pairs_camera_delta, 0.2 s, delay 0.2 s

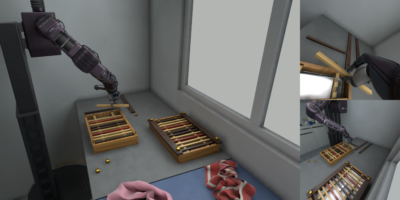R -231 27 1280, 0 95 31, 5 -31 95, 1, tips 12 29 104, 14 48 105, 6 37 55, -8 34 50, -17 32 45. Base. Camera 614, -1 -92 -38

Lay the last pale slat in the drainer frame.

position x=-32 y=+20 z=-32 rotation rx=+0.3 ry=-15.0 rz=-5.9 grip=-1 thumb thumb_x=+1 thumb_y=+11 thumb_z=-4 index index_x=+2 index_y=-11 index_z=-4 middle middle_x=+0 middle_y=+0 middle_z=+0 ring ring_x=+0 ring_y=+0 ring_z=+0 little little_x=+0 little_y=+0 little_z=+0 | base forward=+0 left=+0 turn_left=+0.0
